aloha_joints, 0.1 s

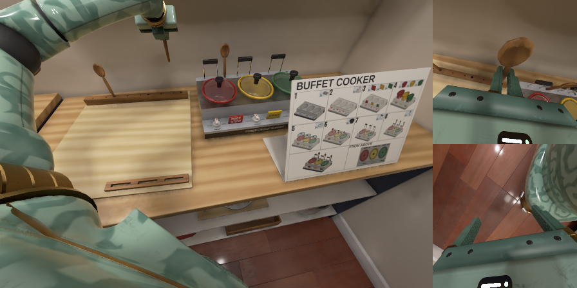R joints 30 32 -122 56 -134 22 -118, 83 -323 407, -26 0 -97, -1 100 0, 110. L joints 120 66 -98 92 80 -94 93, 620 522 1137, 61 50 -62, 63 -77 -1, 12. Torso joints 279. Base. Head 30 50. Camera 157 39 1309, 56 32 -77, 50 -87 0
[2.100, 1.149, -1.702, 1.599, 1.388, -1.637, 1.630, 0.10, 0.517, 0.555, -2.130, 0.974, -2.347, 0.382, -2.055, 1.00, 0.279, 0.000, 0.000, 0.000, 0.525, 0.873]

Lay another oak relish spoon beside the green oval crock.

[2.100, 1.151, -1.702, 1.600, 1.387, -1.636, 1.630, 0.07, 0.516, 0.556, -2.129, 0.976, -2.351, 0.383, -2.052, 1.00, 0.279, 0.022, -0.026, -0.057, 0.524, 0.873]
